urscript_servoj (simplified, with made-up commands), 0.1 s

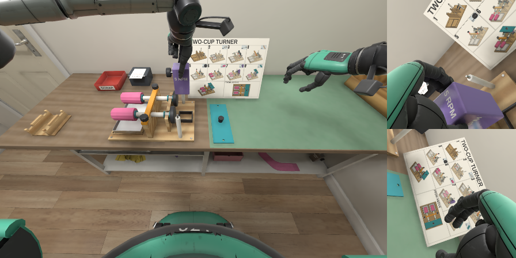R joints 80 91 -69 112 99 -40 -32, 522 -353 242, 41 -6 -91, 68 69 26, 41, tips 15 19 124, 24 75 126, 6 75 126, -10 40 66, -22 39 60. L joints 116 21 -101 88 70 -82 63, 581 42 262, 1 22 -98, -100 2 0, 44, tips 15 -16 124, 24 -76 125, 6 -76 125, -10 -42 56, -22 -41 51. Torso joints 267. Base. Head 0 46. Camera 124 -1 494, 62 0 -78, 0 -100 0
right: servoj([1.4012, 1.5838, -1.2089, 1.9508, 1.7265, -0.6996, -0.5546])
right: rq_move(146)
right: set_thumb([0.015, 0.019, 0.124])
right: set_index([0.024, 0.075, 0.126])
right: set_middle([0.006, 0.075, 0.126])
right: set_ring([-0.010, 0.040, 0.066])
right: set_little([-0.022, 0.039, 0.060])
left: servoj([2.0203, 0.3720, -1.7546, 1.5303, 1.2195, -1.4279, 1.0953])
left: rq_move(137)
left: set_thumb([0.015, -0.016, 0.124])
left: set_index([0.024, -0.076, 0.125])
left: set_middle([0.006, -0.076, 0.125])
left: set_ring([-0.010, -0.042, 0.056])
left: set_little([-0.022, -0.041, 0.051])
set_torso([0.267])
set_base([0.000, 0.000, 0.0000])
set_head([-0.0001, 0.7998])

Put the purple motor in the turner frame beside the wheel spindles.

right: servoj([1.4021, 1.5807, -1.2078, 1.9531, 1.7184, -0.7019, -0.5462])
right: set_index([0.024, 0.074, 0.125])
right: set_little([-0.021, 0.039, 0.060])
left: servoj([2.0205, 0.3767, -1.7538, 1.5319, 1.2202, -1.4267, 1.0930])
left: rq_move(177)
left: set_thumb([0.016, -0.040, 0.119])
left: set_index([0.023, -0.064, 0.123])
left: set_middle([0.006, -0.064, 0.122])
left: set_little([-0.021, -0.040, 0.052])
set_base([-0.006, -0.011, 0.0005])
